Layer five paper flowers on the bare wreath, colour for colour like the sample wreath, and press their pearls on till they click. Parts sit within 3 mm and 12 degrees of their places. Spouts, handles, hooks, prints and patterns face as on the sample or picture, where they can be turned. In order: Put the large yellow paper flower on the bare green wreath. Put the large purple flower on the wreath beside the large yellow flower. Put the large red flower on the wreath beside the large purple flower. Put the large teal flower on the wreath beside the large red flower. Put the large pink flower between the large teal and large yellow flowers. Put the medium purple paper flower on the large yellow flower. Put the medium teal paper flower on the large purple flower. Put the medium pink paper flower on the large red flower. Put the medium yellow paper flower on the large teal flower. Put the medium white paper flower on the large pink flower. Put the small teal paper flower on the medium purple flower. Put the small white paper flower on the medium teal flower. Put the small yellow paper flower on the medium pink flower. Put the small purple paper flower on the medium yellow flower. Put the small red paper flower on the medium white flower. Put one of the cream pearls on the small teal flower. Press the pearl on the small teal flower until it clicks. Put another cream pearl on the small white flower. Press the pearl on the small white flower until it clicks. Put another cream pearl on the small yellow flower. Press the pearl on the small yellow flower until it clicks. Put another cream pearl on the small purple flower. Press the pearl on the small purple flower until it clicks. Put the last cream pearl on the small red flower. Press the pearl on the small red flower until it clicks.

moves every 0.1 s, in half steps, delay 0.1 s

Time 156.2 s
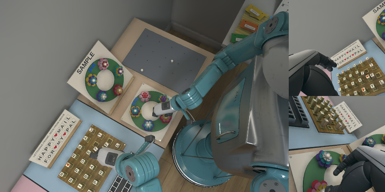C569 R517763324500600500400500501015t515526625i515569626m506544574e590728378 L473702270500600500596500474096t515512623i521394624m504394625e521676198

hold
R500504500
R500508500
R502512501
R502514501
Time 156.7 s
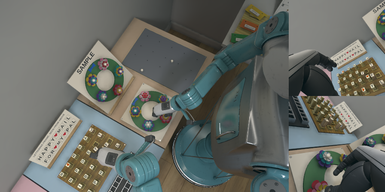C569 R517764324500600500400500501016t515525625i515569626m506544574e590728378 L473702270500600500596500474096t515512623i521394624m504394625e521676198

R503518504
R504520505
Rt501500500
hold
